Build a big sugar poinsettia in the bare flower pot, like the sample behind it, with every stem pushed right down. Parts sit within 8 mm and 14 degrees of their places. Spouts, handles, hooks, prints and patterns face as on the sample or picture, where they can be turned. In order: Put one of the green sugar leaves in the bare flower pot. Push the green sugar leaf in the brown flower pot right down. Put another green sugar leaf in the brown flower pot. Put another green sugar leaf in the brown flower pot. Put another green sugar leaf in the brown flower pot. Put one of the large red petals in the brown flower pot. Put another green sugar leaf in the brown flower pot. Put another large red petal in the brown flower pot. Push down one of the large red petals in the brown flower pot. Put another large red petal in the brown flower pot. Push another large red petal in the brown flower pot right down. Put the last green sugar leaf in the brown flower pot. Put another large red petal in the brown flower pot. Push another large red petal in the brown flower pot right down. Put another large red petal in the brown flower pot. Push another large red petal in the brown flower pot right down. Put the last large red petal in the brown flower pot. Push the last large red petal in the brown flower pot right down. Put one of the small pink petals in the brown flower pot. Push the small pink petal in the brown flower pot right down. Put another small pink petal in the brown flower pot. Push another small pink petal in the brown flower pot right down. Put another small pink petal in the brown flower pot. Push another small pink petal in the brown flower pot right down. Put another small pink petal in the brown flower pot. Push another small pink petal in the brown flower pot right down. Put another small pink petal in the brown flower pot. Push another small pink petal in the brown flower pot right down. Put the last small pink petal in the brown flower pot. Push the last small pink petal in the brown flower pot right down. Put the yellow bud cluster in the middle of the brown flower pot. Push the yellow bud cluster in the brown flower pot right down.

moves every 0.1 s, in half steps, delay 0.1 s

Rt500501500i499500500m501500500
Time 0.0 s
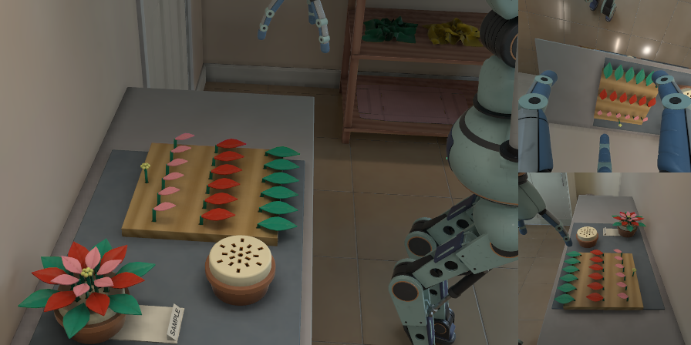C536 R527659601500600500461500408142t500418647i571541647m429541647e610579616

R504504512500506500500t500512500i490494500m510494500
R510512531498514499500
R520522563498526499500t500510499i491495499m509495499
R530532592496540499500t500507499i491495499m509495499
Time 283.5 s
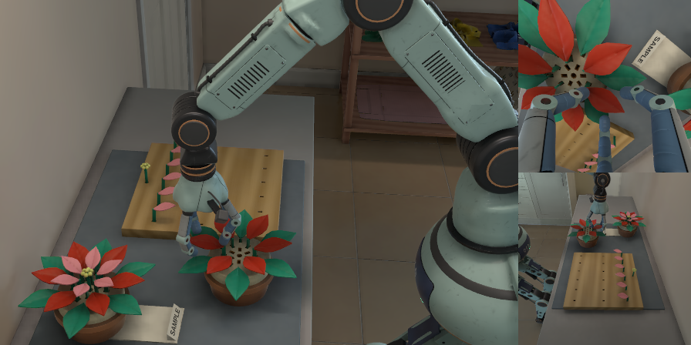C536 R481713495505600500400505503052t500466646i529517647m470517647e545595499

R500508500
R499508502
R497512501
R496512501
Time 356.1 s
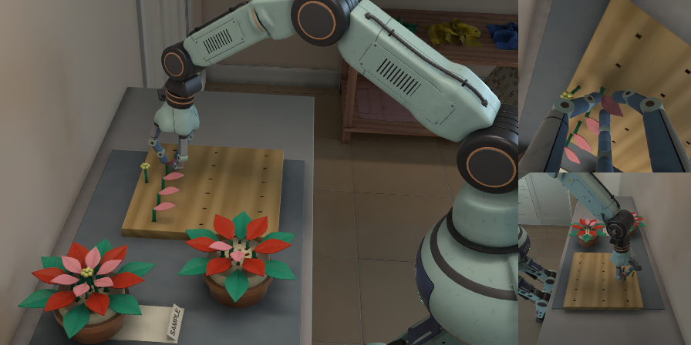C536 R458724573484599500599516497022t500485648i519511647m482510646e533619536

R500494500
R500492500
R500492500
R500492500
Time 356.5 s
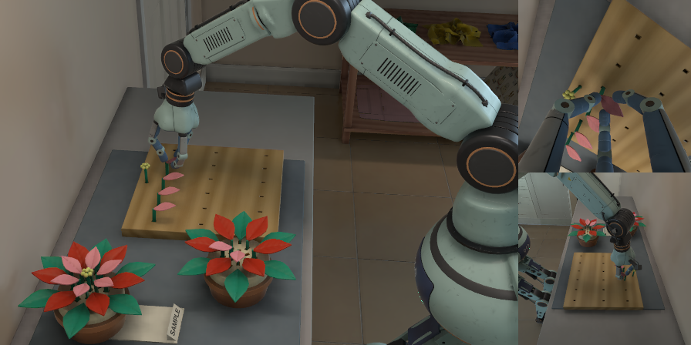C536 R458722573484599500599516497022t500485648i518511647m482510646e533618536

R500492500
R500494500
hold
hold
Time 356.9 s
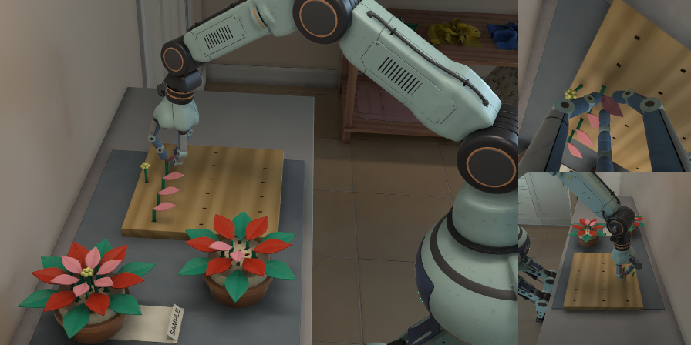C536 R458721573484599500599516497022t500485648i518511647m482510646e534618536

hold
R500498500
R500496500
R500492500
R500488500
R500484500
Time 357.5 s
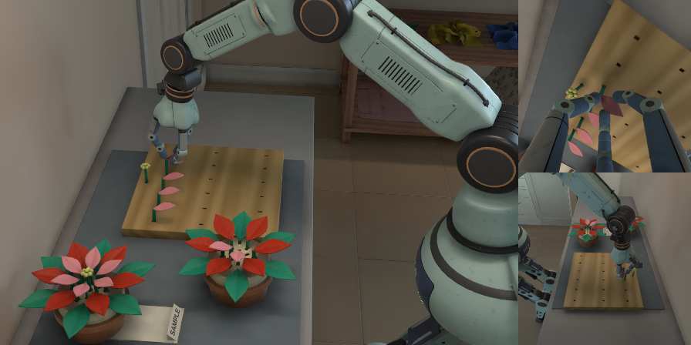C536 R458720573484599500599516497022t500485648i518511647m482510646e534617535

R500480500498498499500
R501464498498492499500
R505450493500482500500
R511446483500456500500
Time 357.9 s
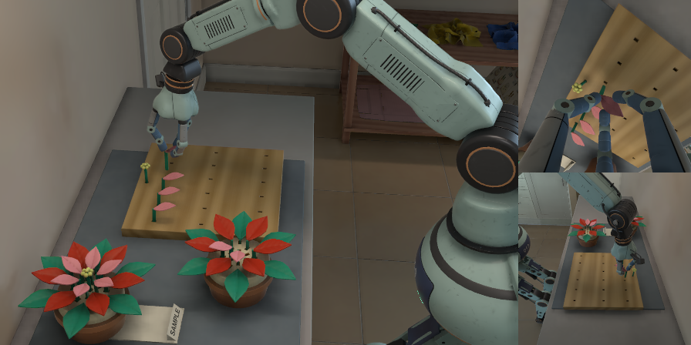C536 R458713573484599499599516502022t500485648i518511647m482510646e535615535

R517452472500432500500
R518458468500420500500
R519468466500418500500
R517476466500416500500
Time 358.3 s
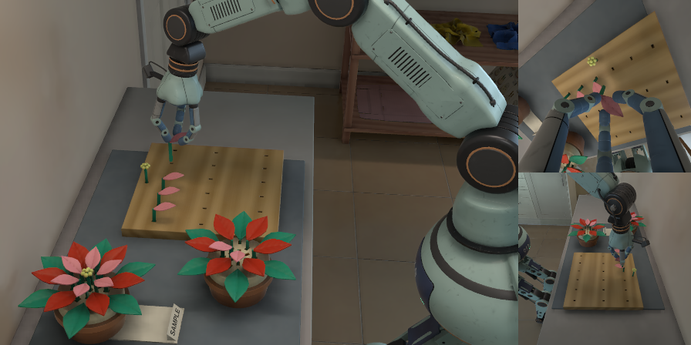C536 R461703567486599492585516549022t500485648i518511647m482510646e539609533

R515484465498416499500
R514490462499416497500
R512492462500416500500
R512490462500416500500
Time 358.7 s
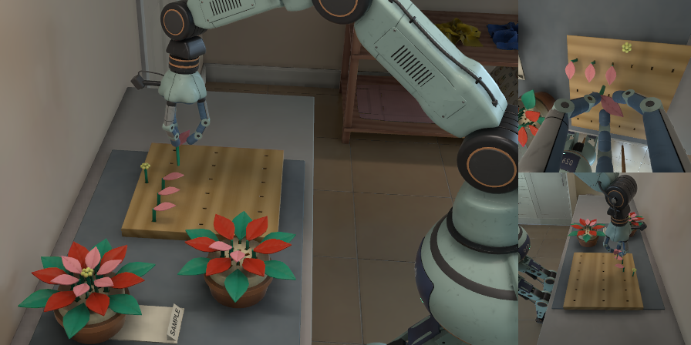C536 R465700559494599485540516590022t500485648i518511647m482510646e540606531

R512490460500416500500
R513490458498416499500
R514488456498416499500
R512490455500416500500
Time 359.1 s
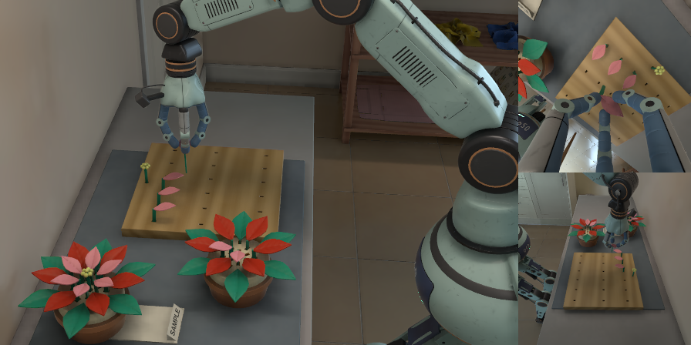C536 R468698550504599484478517596022t500485648i518511647m482510646e540605527

R513490452501416498500
R513490452501418498500
R515488452500416500500
R518490451498416499500
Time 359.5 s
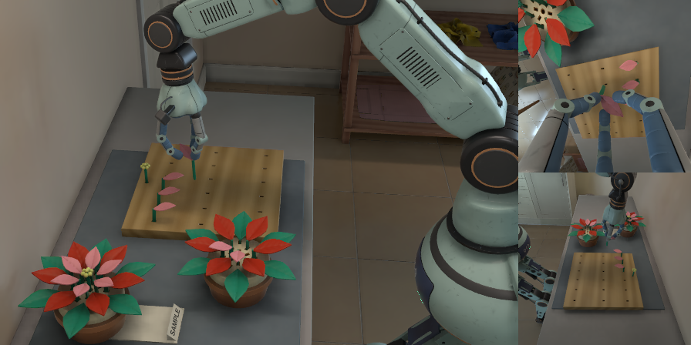C536 R472695540512599490426516565022t500485648i518511647m482510646e540603521

R517490449498416499500
R519490447501416498500
R521490448501416498500
R521490448500418500500
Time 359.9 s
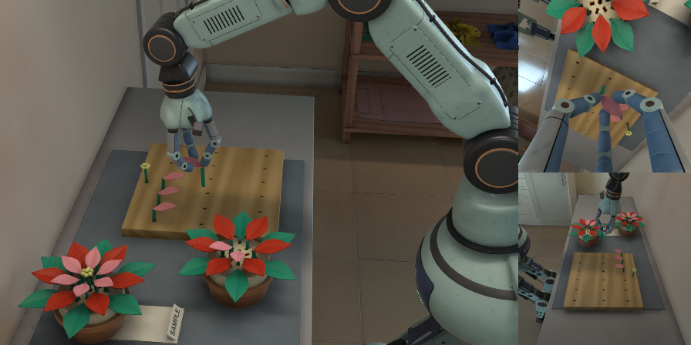C536 R476693529517599499402517508022t500485648i518511647m482510646e543598514

R523490449500416500500
R525490448501416498500
R525492449499418497500
R527496450498418499500
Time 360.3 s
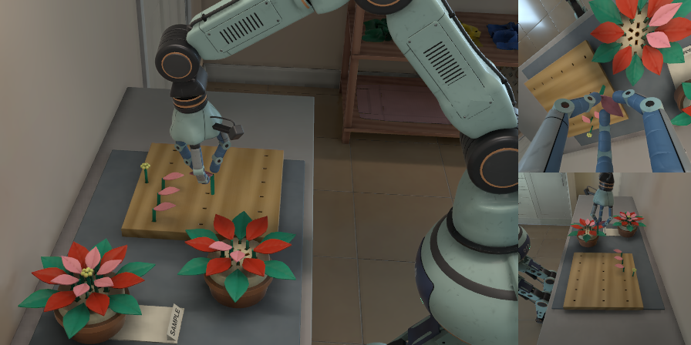C536 R482691518514599509416517448022t500485648i518511647m482510646e549592506

R529498451500416500500
R530500451500416500500
R530502451500416500500
R532502454500418500500
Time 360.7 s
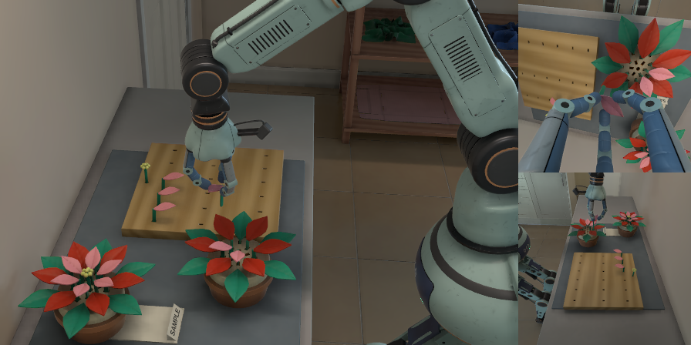C536 R488691508506599516463517409022t500485648i518511647m482510646e557586501

R533504457501416498500
R531508460501416498500
R532514458500416500500
R531520460500418500500
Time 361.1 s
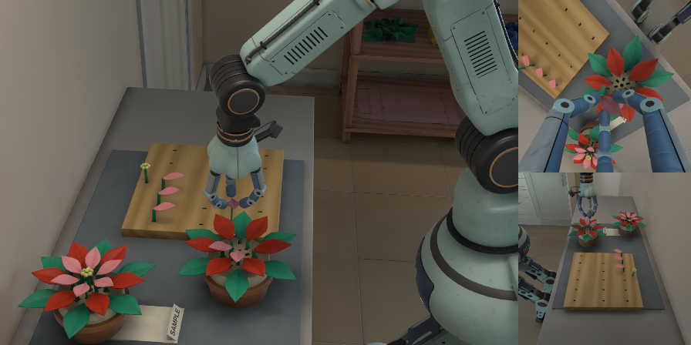C536 R495693499496598517525518405022t500485648i518511647m482510646e566581499

R531526462500418500500
R524526468500426500500
R520524473498440499500
R515526482498456499500
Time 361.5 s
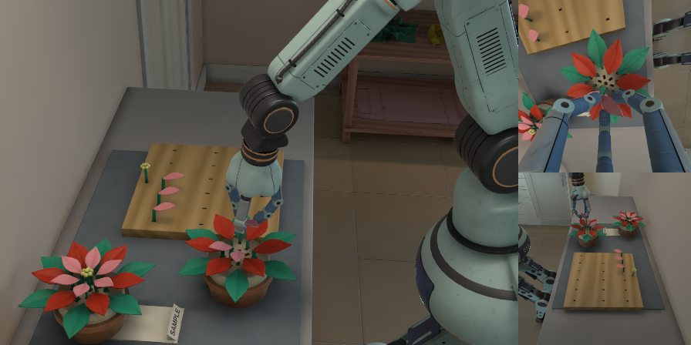C536 R501698491487598512573518434022t500485648i518511647m482510646e571579498

R510524489500472500500
R506514496500486500500
R503506499
hold
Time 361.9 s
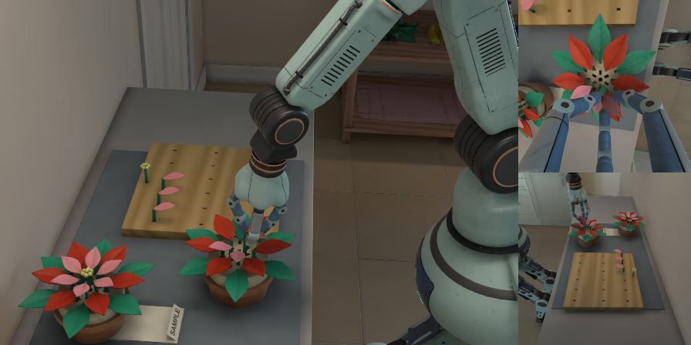C536 R503702489485598509584518448022t500485648i518511647m482510646e571579497

hold
R502510501501498498500
R506520502501496498500
R504518501501496498500
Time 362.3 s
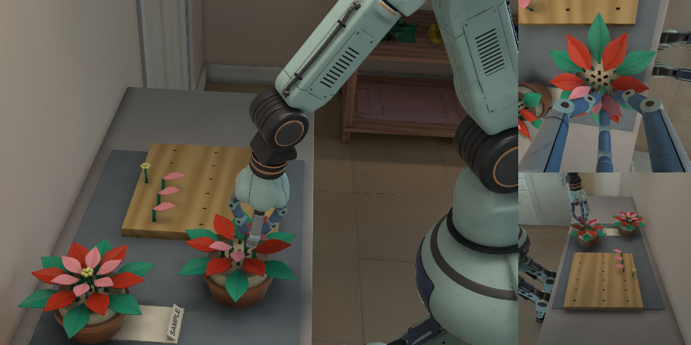C536 R503704489486599509585517449022t500485648i518511647m482510646e570579497

R500510500
R498506499501496498500
R497506501499494496500
R497504503495494485500
